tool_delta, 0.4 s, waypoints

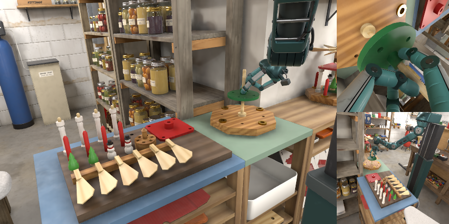R 283 276 882, -69 70 17, -68 -71 20, 31, tips 0 29 106, 16 9 156, -20 11 157. Base. Camera 1213, -2 36 93, 100 6 0

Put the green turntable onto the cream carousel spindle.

R503474526500480520485t500500499i494497498m506497498 B500500500
